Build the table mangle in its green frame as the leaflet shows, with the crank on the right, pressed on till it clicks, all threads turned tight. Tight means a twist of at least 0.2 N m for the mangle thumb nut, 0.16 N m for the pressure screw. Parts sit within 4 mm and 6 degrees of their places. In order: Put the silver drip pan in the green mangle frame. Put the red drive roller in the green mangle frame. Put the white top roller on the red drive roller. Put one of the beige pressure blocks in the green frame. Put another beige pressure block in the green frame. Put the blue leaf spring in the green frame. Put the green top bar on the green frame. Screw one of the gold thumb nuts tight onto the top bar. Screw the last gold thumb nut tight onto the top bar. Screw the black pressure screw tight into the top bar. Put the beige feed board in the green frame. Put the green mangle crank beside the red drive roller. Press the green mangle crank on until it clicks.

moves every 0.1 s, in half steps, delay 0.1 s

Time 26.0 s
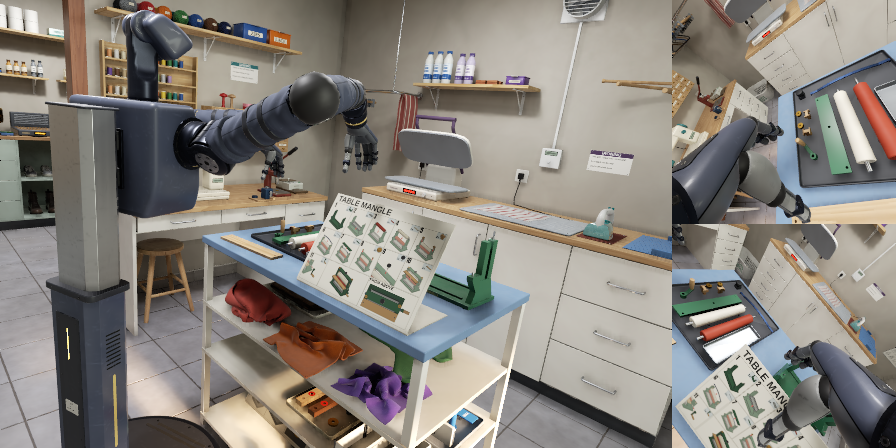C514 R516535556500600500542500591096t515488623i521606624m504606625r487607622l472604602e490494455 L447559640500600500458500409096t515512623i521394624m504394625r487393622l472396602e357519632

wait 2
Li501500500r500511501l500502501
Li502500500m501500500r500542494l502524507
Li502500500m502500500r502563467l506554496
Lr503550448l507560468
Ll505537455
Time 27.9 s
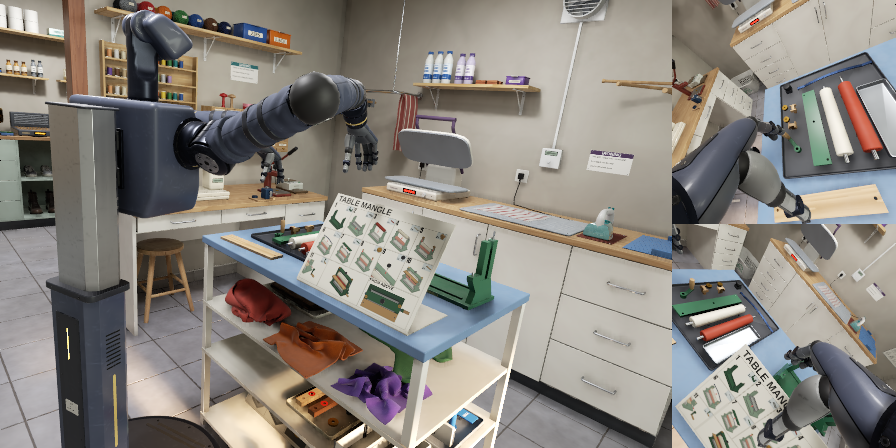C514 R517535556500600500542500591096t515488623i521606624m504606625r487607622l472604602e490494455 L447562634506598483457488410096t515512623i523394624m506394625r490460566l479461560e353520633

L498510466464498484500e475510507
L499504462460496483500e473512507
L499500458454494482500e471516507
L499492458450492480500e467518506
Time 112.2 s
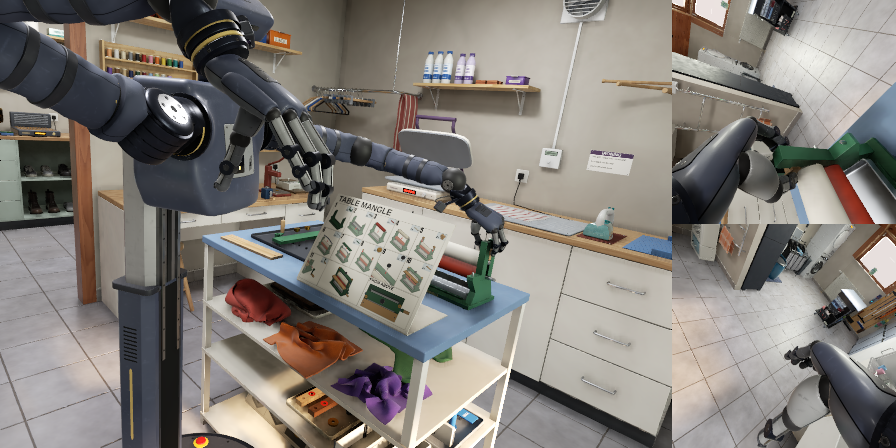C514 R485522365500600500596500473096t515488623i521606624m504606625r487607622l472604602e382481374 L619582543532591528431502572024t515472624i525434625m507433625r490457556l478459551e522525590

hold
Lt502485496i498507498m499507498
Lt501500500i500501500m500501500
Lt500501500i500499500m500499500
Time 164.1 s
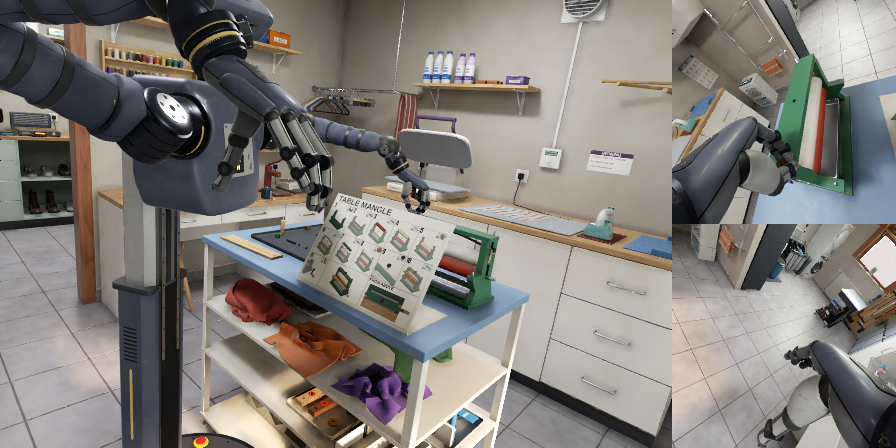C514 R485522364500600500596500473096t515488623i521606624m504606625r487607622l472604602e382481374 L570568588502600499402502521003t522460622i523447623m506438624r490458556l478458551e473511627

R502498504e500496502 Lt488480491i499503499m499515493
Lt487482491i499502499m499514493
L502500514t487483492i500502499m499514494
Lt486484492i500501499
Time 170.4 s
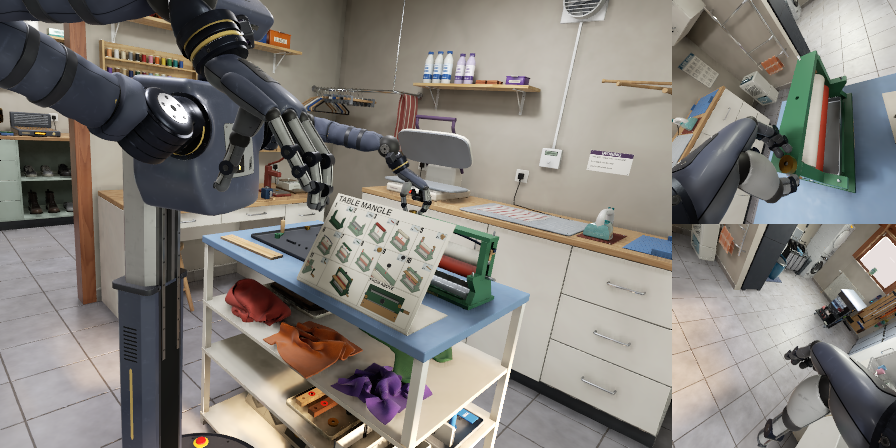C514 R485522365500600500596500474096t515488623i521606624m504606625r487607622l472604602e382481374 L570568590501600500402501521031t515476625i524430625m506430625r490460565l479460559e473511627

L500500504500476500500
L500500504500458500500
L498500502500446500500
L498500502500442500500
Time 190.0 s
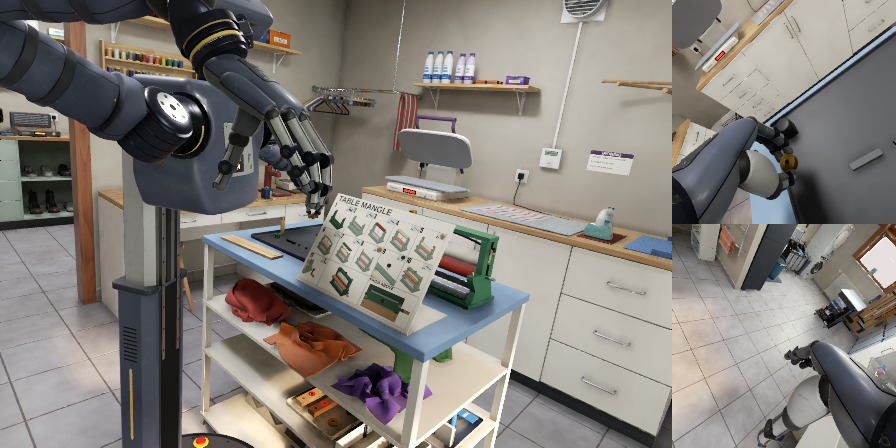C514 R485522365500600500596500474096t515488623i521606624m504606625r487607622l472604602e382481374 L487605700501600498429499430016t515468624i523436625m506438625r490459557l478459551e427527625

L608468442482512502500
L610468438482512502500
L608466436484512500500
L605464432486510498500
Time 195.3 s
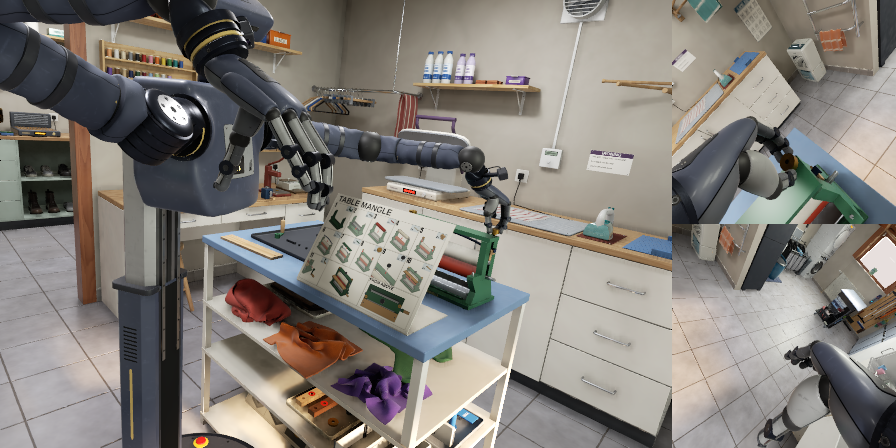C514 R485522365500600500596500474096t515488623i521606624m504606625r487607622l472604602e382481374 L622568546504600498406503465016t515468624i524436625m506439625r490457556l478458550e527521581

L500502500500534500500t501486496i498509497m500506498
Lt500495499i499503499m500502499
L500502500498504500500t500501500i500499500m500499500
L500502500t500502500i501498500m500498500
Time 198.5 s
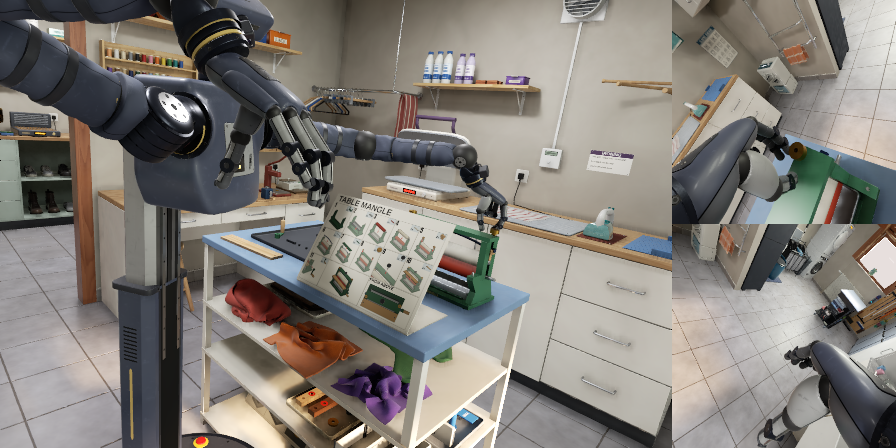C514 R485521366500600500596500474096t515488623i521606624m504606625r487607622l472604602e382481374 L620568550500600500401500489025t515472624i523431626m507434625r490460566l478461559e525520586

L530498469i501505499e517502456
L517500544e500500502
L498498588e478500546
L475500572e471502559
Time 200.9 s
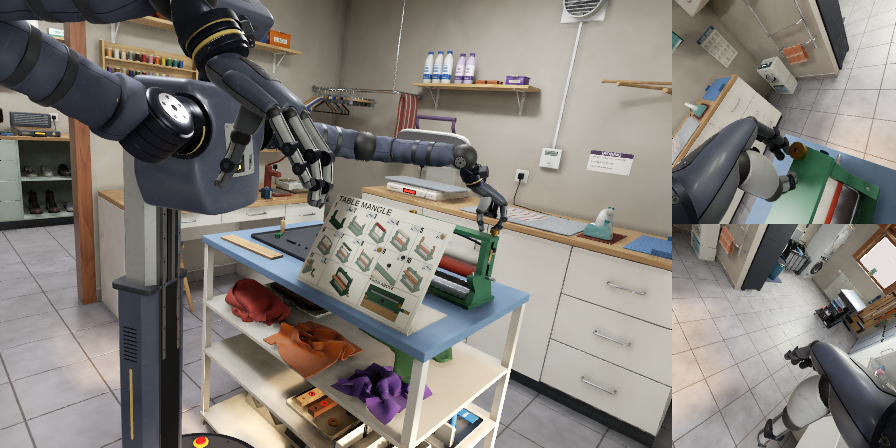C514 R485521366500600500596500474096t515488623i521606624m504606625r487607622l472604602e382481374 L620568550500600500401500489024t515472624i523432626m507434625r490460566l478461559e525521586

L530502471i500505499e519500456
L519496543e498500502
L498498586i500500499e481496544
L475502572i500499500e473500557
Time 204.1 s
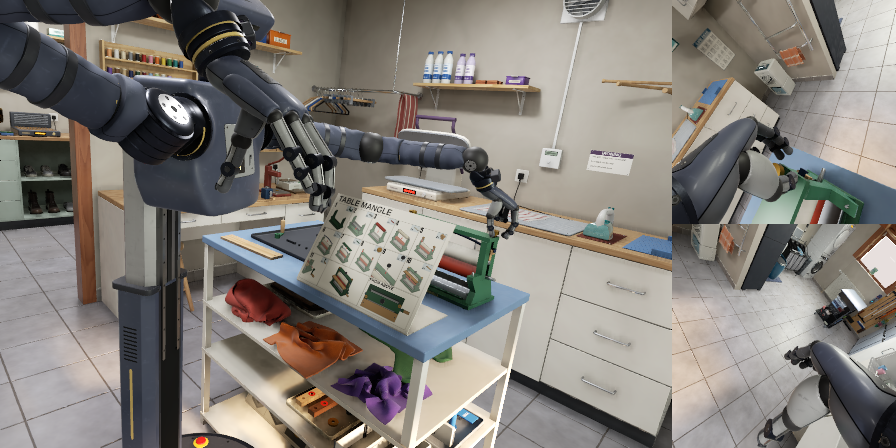C514 R485522364500600500596500474096t515488623i521606624m504606625r487607622l472604602e382481374 L624569540500600501400500490023t515472624i524434626m507434626r490460566l478461559e529521577

L475502572e471498559
L466502528t494494499e478494546
L479502453t499498500e502498498
L502500412e521500456
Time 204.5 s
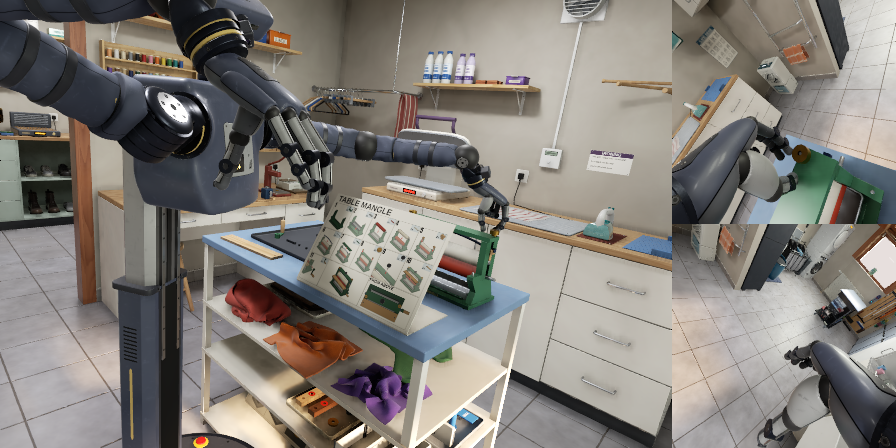C514 R485521366500600500596500473096t515488623i521606624m504606625r487607622l472604602e382481374 L620569552500600500400500490023t515473624i524435625m507434625r490460566l478461559e524521587

L524498420t501500500
L532500470
L517498542
L496498586
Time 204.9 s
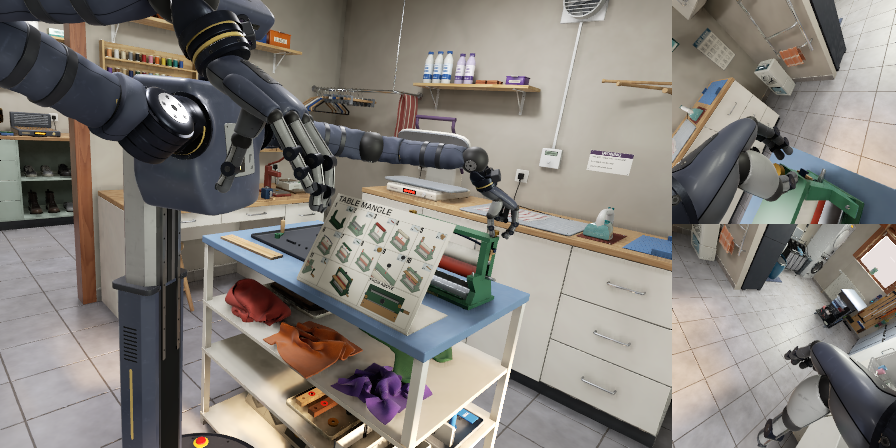C514 R485522364500600500596500474096t515488623i521606624m504606625r487607622l472604602e382481374 L624569540500600500400500490023t515472624i524435626m507434626r490460566l478461559e529521577

L475500572
L466502528t494495499
L481502453
L504500412
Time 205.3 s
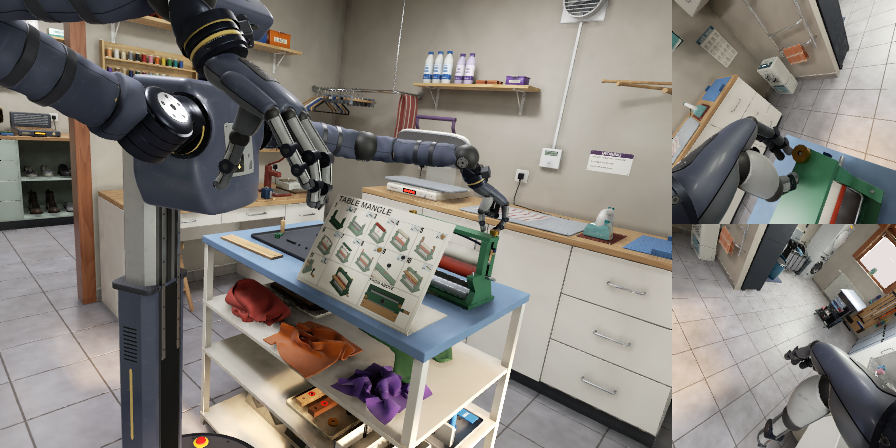C514 R485521366500600500596500473096t515488623i521606624m504606625r487607622l472604602e382481374 L620569552500600500400500490024t515473624i524435625m507434625r490460566l478461559e524521587

L524498420
L530498469
L517496542e500490504
L496500588
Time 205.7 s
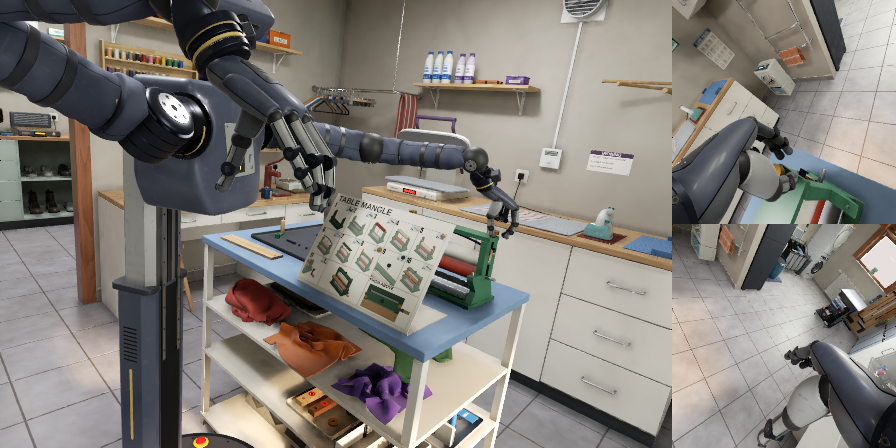C514 R486522364500600500596500474096t515488623i521606624m504606625r487607622l472604602e382481374 L624569540499600500400500490023t515472624i524435626m507434626r490460566l478461559e529521577

L475502574
L465502538t491498500
L478500483t497498500
L497500455t499502500i500497500m500497500
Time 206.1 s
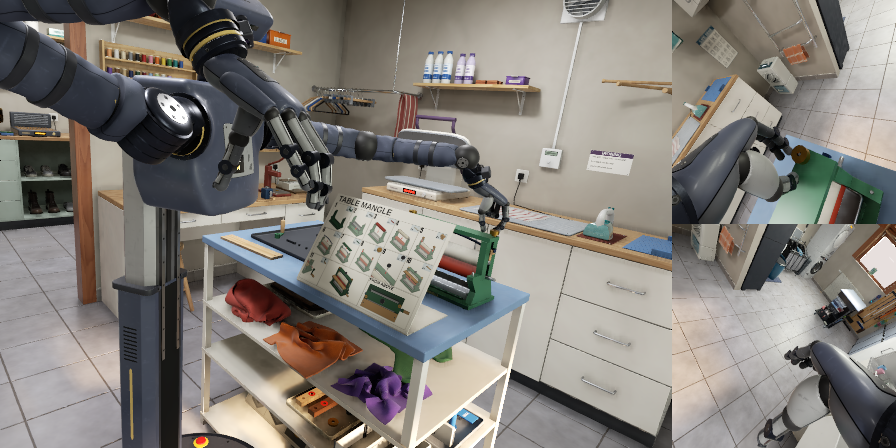C514 R485521365500600500596500473096t515488623i521606624m504606625r487607622l472604602e382481374 L620568552500600500400500490023t515473624i524435625m507434625r490460566l478461559e524521587

L511500457t500503500i500497500
L516500470i501499499
R496500496 L511500489500494500500
L504498500500482498500i500501500
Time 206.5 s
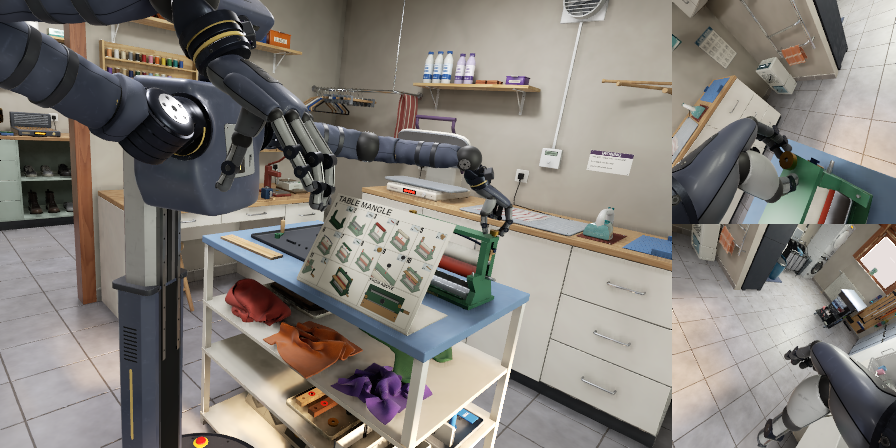C514 R486522365500600500596500474096t515488623i521606624m504606625r487607622l472604602e382481374 L622569546500600500401500490029t515475625i524430625m507431625r490460566l478461559e526521583

R499498506 L499500506500466498500
L499500506500452498500
L500500500500446498500
L500498496502448500500e517488456
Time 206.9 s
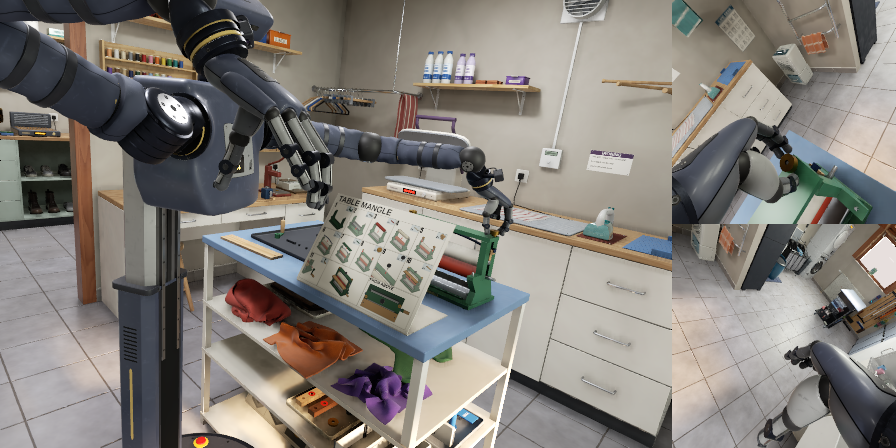C514 R485522365500600500596500473096t515488623i521606624m504606625r487607622l472604602e382481374 L622569547501600500406501467029t515475624i524431625m507431625r490460566l478461559e528521579

L500498498502460500500
L500498500500474500500
L500502502500488500500
L500500502
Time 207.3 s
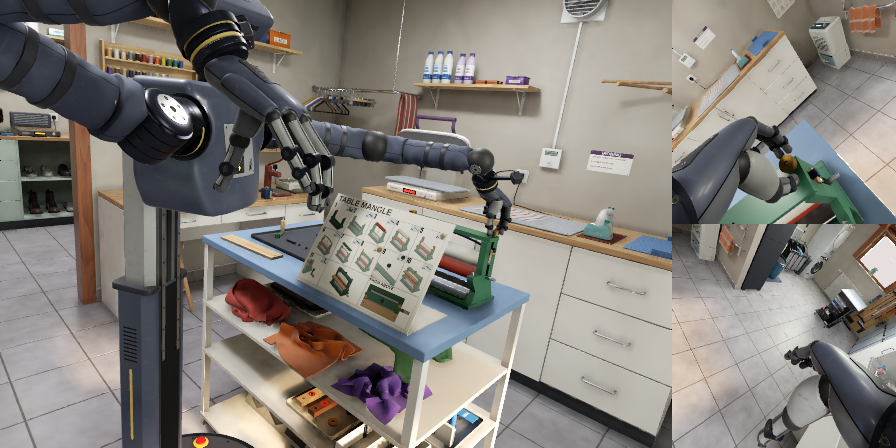C514 R485522364500600500596500473096t515488623i521606624m504606625r487607622l472604602e382481374 L622568546501600501420501440029t515475624i524431625m507431625r490460566l478461559e531520571

hold
hold
Lt500495500i500505500m500505500
L500500500500502500500
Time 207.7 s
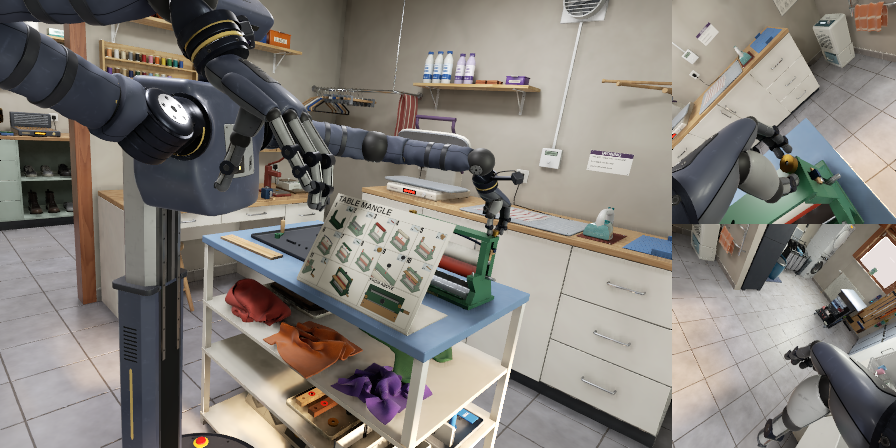C514 R485522365500600500596500474096t515488623i521606624m504606625r487607622l472604602e382481374 L622569546501600501421501439029t515475624i524431625m507431625r490460566l478461559e531520571

L500500502t500495500i500506500m500506500
L498500502500502500500t500500499i500506500m500506500
R500498500 L498500502t500492498i499504499m499504499
L498500502500502500500t502474490i498512495m499511494r500499498l501499498
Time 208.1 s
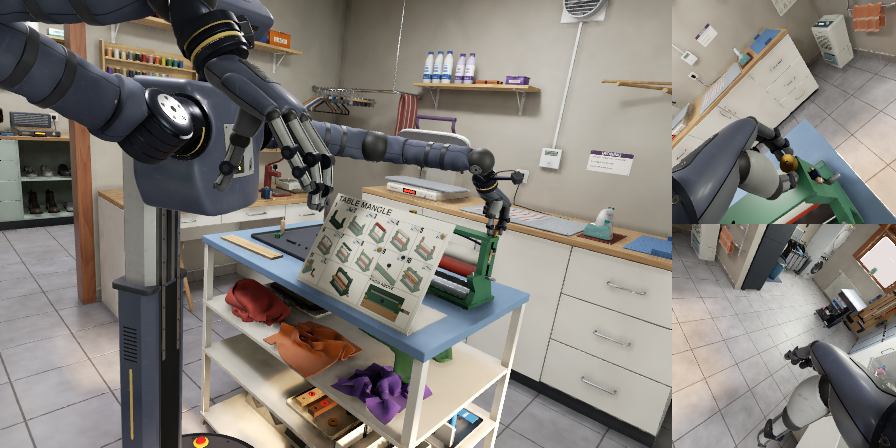C514 R485522365500600500596500473096t515488623i521606624m504606625r487607622l472604602e382481374 L622568546501600501420501440021t515472625i524437626m507437626r490460566l478461559e531520572

L498500502500504500500t505459481i497519492m499518490r500500497
L498498502500504500500t505456477i497522490m499520489r500500497l501500497
L498498504500510500500i496522490m499521489r500500497l500500498
L500498502500520500500i494522490r500500497l500500498
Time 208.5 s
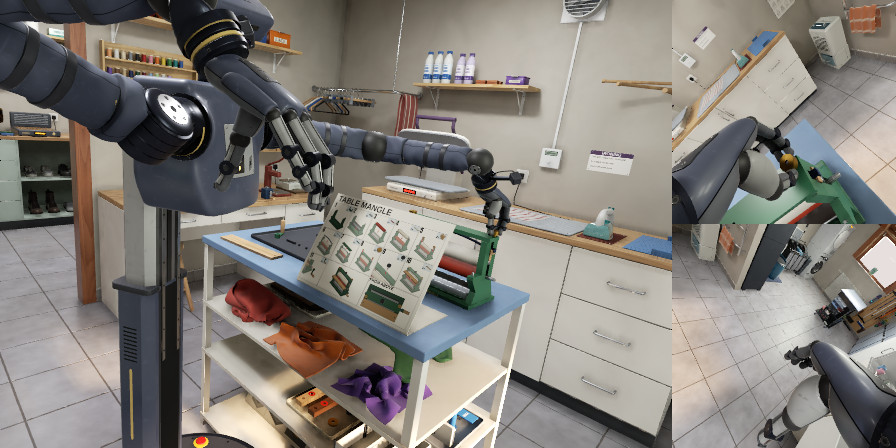C514 R485522364500600500596500473096t515488623i521606624m504606625r487607622l472604602e382481374 L622569546501600501419501442016t517469624i526438625m507438625r490460563l479460557e531520573

L502498504500538500500i494523490m502515492r500500497l500500498
R500500502 L503498506500554500500t503460478i497526489m505511494r500500497l501499498
L503498506498562500500
L506498501498566500500t497462481i493524490m500510495r500499497l500499498
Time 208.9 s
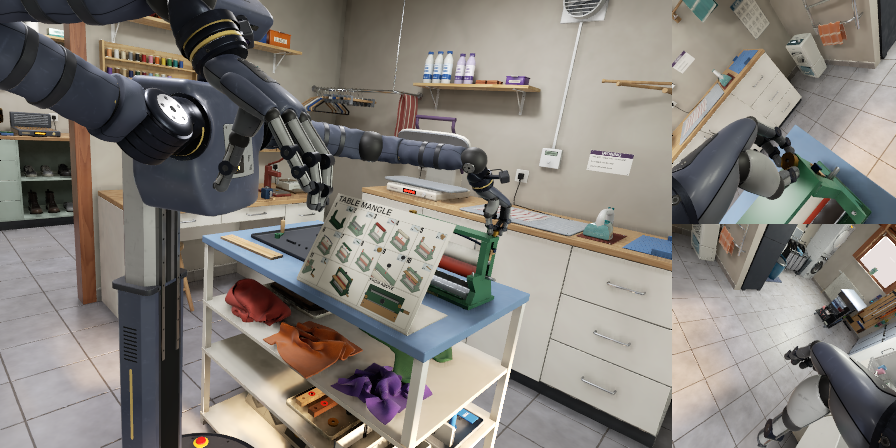C514 R485522364500600500596500474096t515488623i521606624m504606625r487607622l472604602e382481374 L621569547501600501407501464012t521468624i527437625m505444623r490460560l479460554e528521579

L506498497500566498500t496467484i494522492m499506497l500500498
L504496496500560498500t500471487i494520493m500501499l500500498
L504498496498546500500t500475490i495518494m501497501r499499499l500499498e495498507
L504498496498530500500t499482494i498514496l500499499
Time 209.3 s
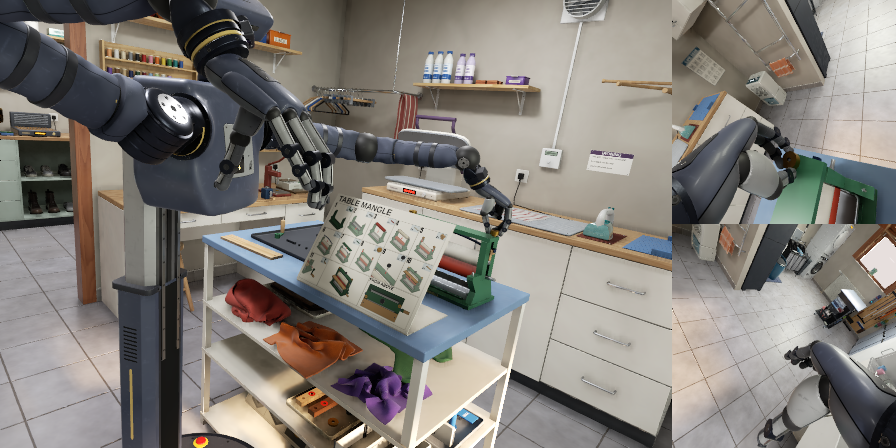C514 R485522365500600500596500474096t515488623i521606624m504606625r487607622l472604602e382481374 L622569548501600500401501510010t516466623i524434626m505448622r490459557l479459552e525522585

L503498494500516500500t499493498i500505498m500499500r500500501l500500501
L503498494t498500500i501500500r501501501
Lt498501499i501499499m500498500
Lt498502499i500498500m500496501
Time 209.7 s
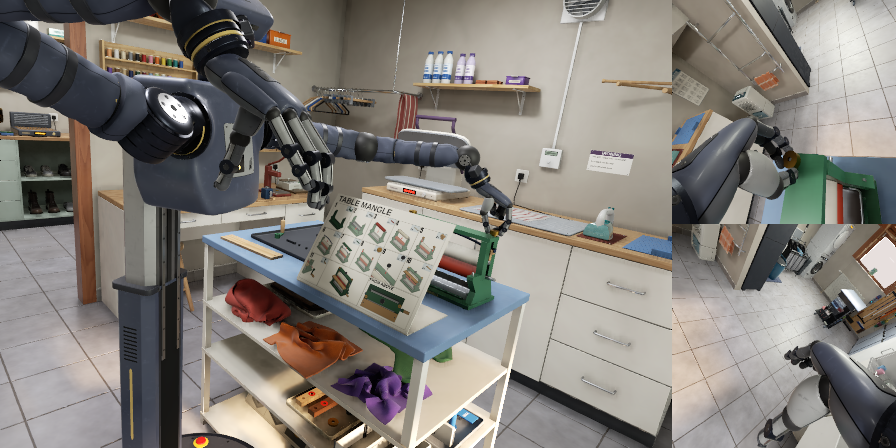C514 R485522365500600500596500474096t515488623i521606624m504606625r487607622l472604602e382481374 L622569548501600500403501524013t518468624i525433626m505448621r490459557l478459552e525522586

Lt499503499i500496500m500494501
Lt499505500i499496500m500486503r499500503l500500502
Lt499504501i499500500m500483504l500500503
Lt500502501i499502500m501487503l500502505
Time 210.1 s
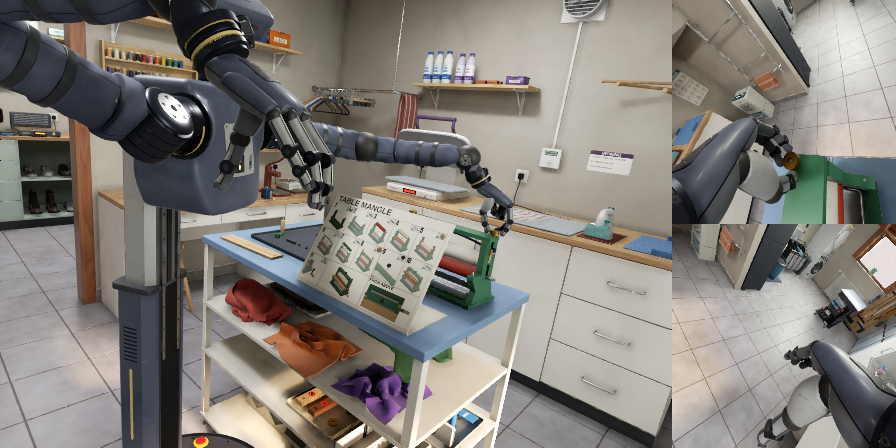C514 R485522365500600500596500473096t515488623i521606624m504606625r487607622l472604602e382481374 L622568548501600500403501524022t516472623i525429626m505442622r491459558l478459553e525522585

Lt500500501i500503500m501496502r500499504l500501503
Lm501501500r500500504
Lr500499503l501500502
Lr500500502
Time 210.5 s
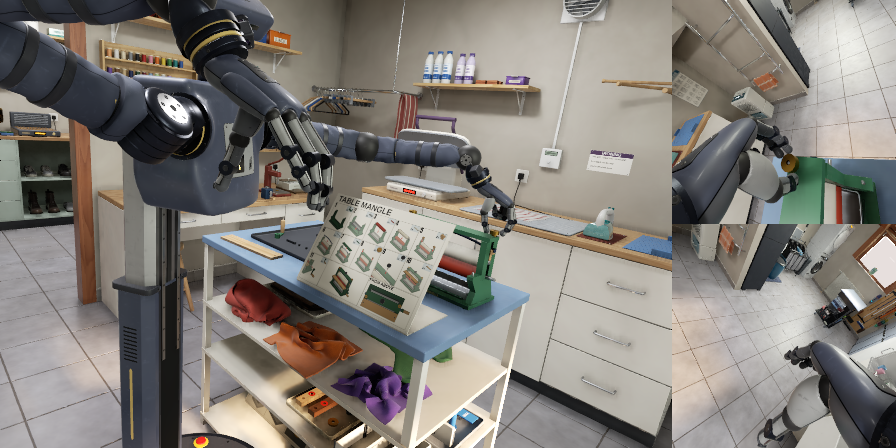C514 R485522365500600500596500473096t515488623i521606624m504606625r487607622l472604602e382481374 L622568547501600500403501524028t515474624i524432626m506431625r490459563l478460557e525522585

hold
L500500500500488500500r500501501l500500501
L498500500500474500500r500501501
L498500500500454500500
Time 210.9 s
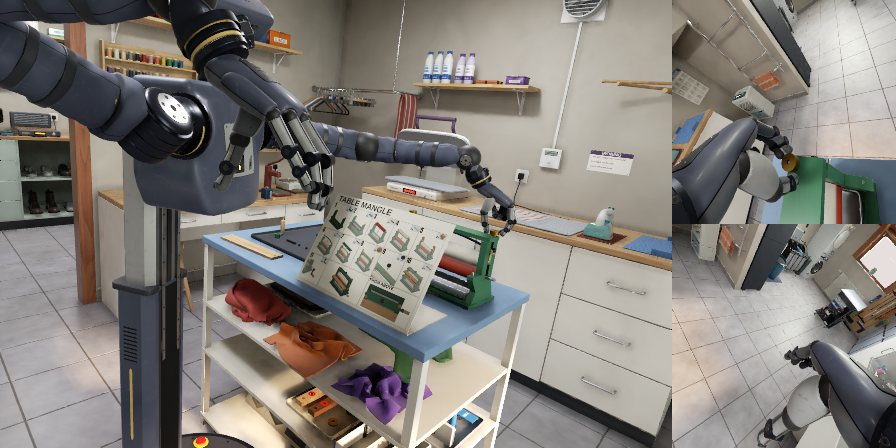C514 R485522365500600500596500473096t515488623i521606624m504606625r487607622l472604602e382481374 L622568547501600500402501521027t515474624i524432626m507432625r490459565l479461559e525522585

L498500498500440500500
L498500496500448498500
L498500496500464500500t500496500i500506500m500503501
L500500500500482500500t500495500m500509501
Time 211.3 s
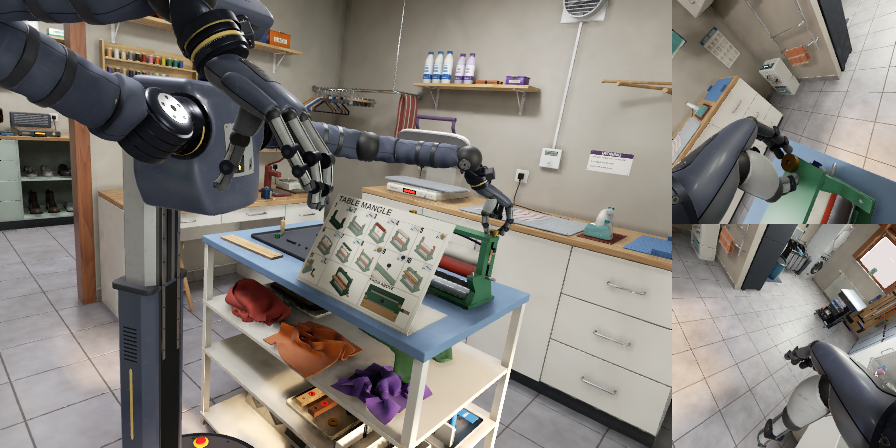C514 R485522365500600500596500474096t515488623i521606624m504606625r487607622l472604602e382481374 L622568547502600500401502484027t515474624i524432626m507432625r490460566l478460559e526521583

Lt500495500i500507500m500505500
Lt500500499i499502499m500506499
L500500502502502502500t501482494i498510496m499507496r500500499l501500499
L498500500502504502500t504466486i497518493m499515493r500500497l501500497
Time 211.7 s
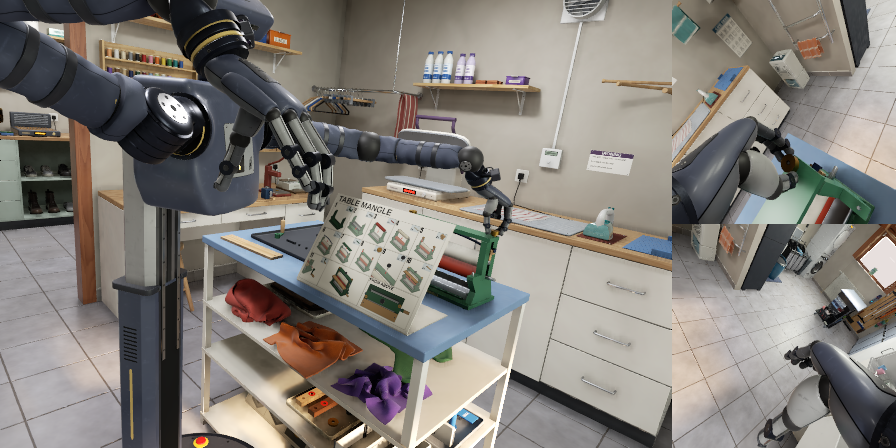C514 R485522365500600500596500474096t515488623i521606624m504606625r487607622l472604602e382481374 L622568547502600500403502476020t515472625i524437626m507438626r490460566l478460559e527521582

L498500500500504500500t506455477i496525490m498520489
Lt506460480i496523491m499518491r500500497l501500497
Lt506468486i494521492m502507497r500500497
Lt508470485i491524490m502494504l500500498
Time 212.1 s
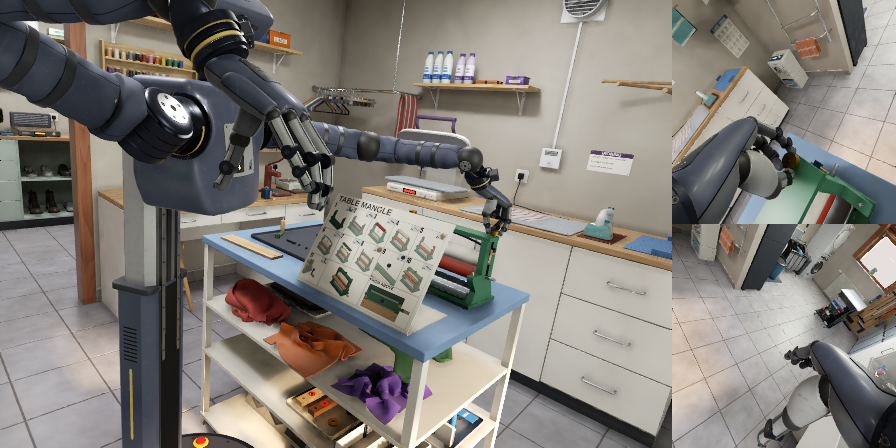C514 R485522365500600500596500474096t515488623i521606624m504606625r487607622l472604602e382481374 L621569547501600501402501478005t512465623i529437626m504453618r490460563l479460556e527521582

L505500493500506500500t507472487i492522491m501490506r500500497l500500498
L505500493500514500500t506477490i492520492m501487507l500500498
L507500493498526500500t505483494i492518494m501484509r500499497l500499498
L507502495498544500500t505488496i494516495m501481509l500499498
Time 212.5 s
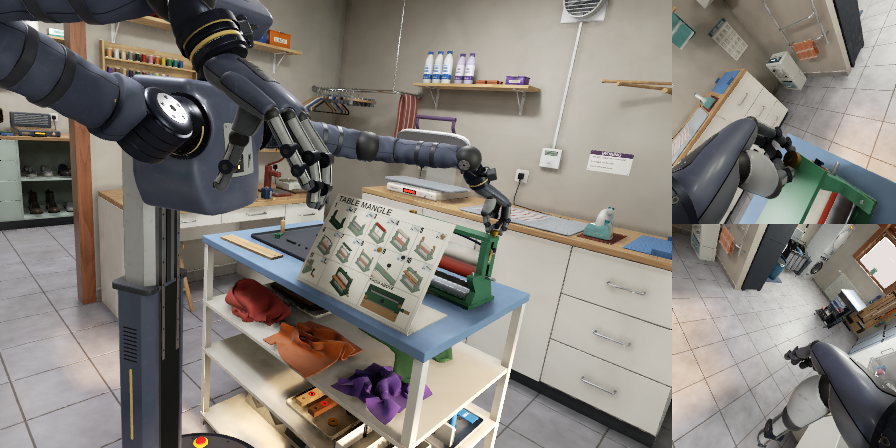C514 R485521365500600500596500474096t515488623i521606624m504606625r487607622l472604602e382481374 L621568548502600501402502482005t514464623i527434627m505454618r490460559l479460554e526521583

L509502495500558500500t504491497i495515495m501481509
L509502495500550500500t502493498i496515496r500499499l500499499e497498506
L507502493500536500500t500494498i498511497m501487506
L503500494500520500500t499496499i500502500m500507497
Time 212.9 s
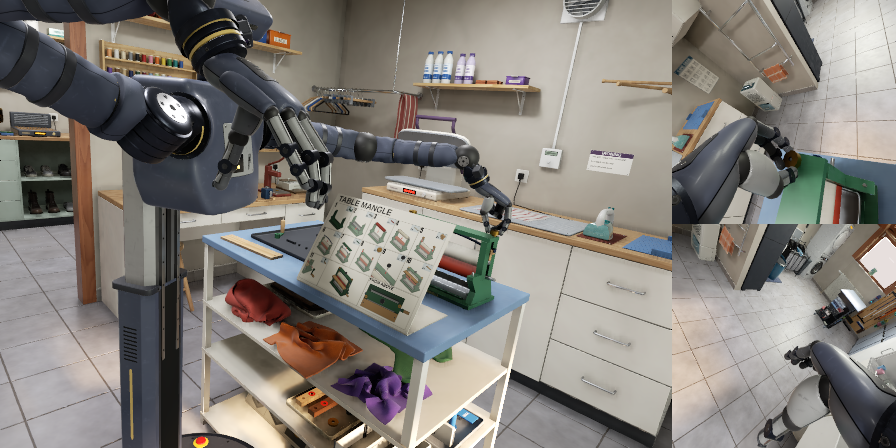C514 R485521365500600500596500474096t515488623i521606624m504606625r487607622l472604602e382481374 L622568548502600500401502516014t518467624i524434627m506443624r490459557l478459552e525521586

Lt499496499i502496500m499515492r500501501l500501501
Lt500498499i501495500m499510494
Lt500499499i501495500m500507495
Lt500500499i500495500m500505495
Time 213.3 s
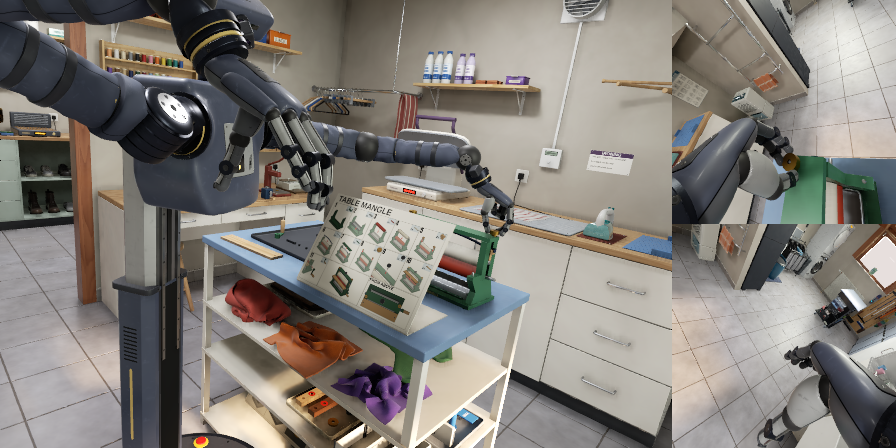C514 R485522365500600500596500473096t515488623i521606624m504606625r487607622l472604602e382481374 L622568547502600500403502525018t517471624i525432626m505443623r491460558l478459552e525521585

L498500498t499503500i499498500m500495500r500500503l500500502
Lt498503500i499502499m500490501r500500504
Lt498503500m501487503r500501504l501501505
Lt499501500i500503499r500500502
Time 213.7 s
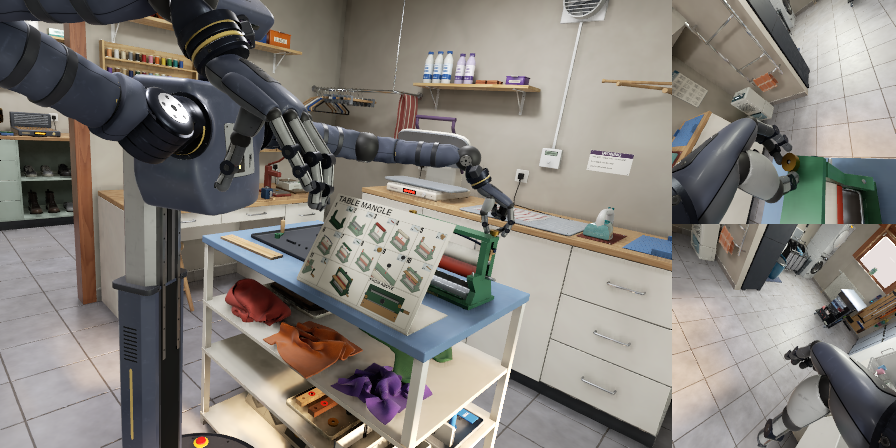C514 R485522365500600500596500473096t515488623i521606624m504606625r487607622l472604602e382481374 L622569547501600500403501525025t516474624i524429626m505439622r491460560l478460554e525522585

Lm501497502r500500502l501501504
Lm500501501r500500502l500500502
hold
L500498500500498500500r499500502l500500501
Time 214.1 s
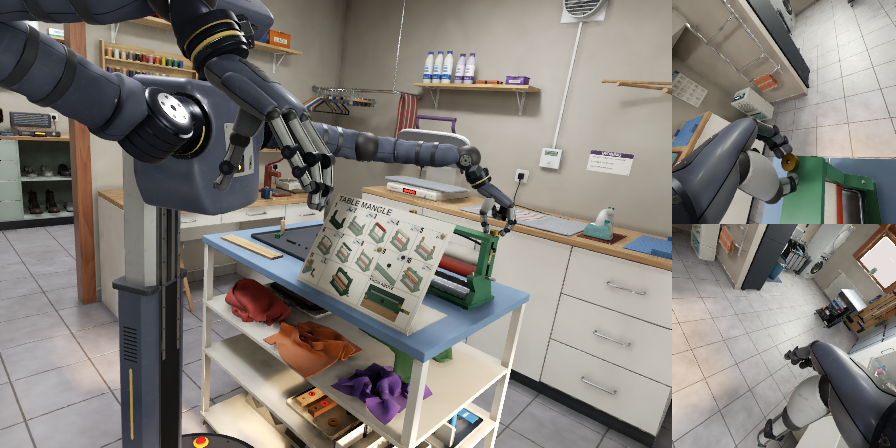C514 R485522365500600500596500473096t515488623i521606624m504606625r487607622l472604602e382481374 L622569547502600500403502525028t515475624i524432625m506431625r491460564l479461559e525522585

L498498500500488500500
L498500500500474500500
L498502500500450500500
L498500500500430500500
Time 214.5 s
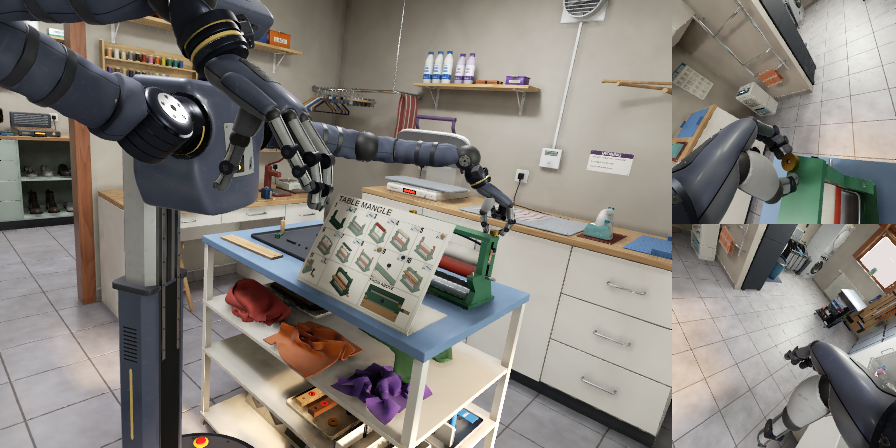C514 R485522365500600500596500474096t515488623i521606624m504606625r487607622l472604602e382481374 L622568547502600500401502515028t515475624i524432625m506432625r490460565l479461560e525521586

L498498498500422500500
L496500498500422500500
L498500498502440500500
L500500498502462500500t500497500i500504500m500504500e512488467
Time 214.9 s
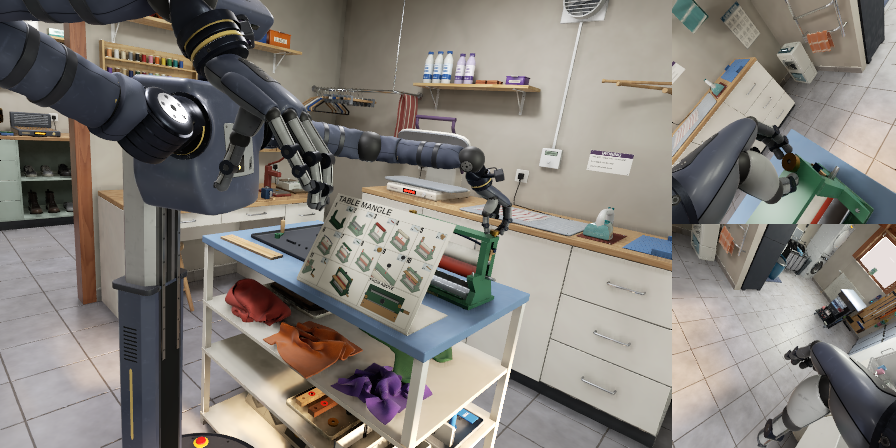C514 R485522365500600500596500473096t515488623i521606624m504606625r487607622l472604602e382481374 L622568547502600500408501461028t515475624i524432625m506432625r490460565l479461560e528521579

L500500500500482500500t500490500i500505500m500505500
L498500502i499505500m500505500
Lt500502500i499500500m500505500
Lt500493498i499505499m500503499
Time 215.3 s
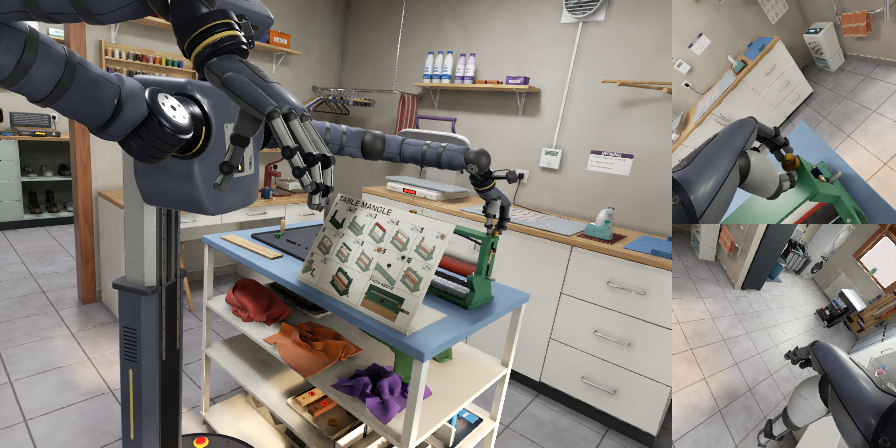C514 R485522365500600500596500473096t515488623i521606624m504606625r487607622l472604602e382481374 L621568547502600501416502446020t515470625i524434626m506437625r490460565l479461560e530519575

Lt502476491i498515495m499510495r500499498l500500498
Lt504460481i497522492m499516491r500500497l501500497
Lt506457477i497524490m499517491
L502500500500502500500i496525490r500500497l501499497
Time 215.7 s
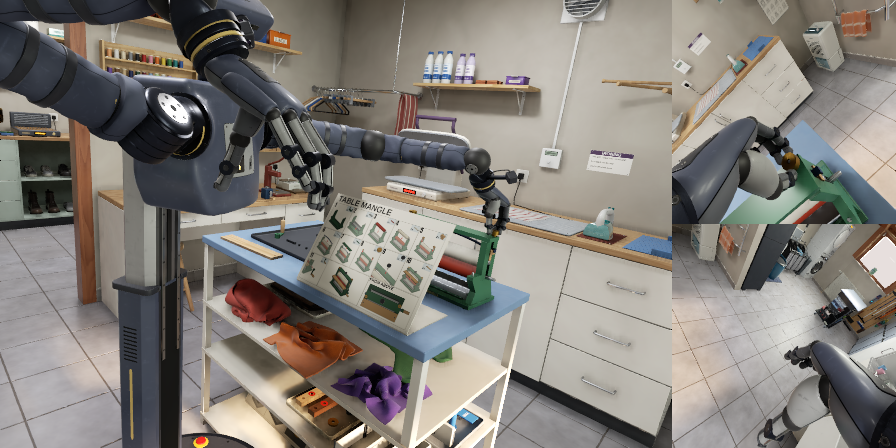C514 R485522365500600500596500473096t515488623i521606624m504606625r487607622l472604602e382481374 L621569547502600501416502446015t516468624i524435625m505442623r490460564l479461558e530519575

L502500500500510500500t505458477r500500497
L504500502500522500500i495528488m501500501l500500498
L505500505500536500500t504462480m501494504r500499497l500500498
L508500503500550500500t503465481i499527489m501492505l500500498
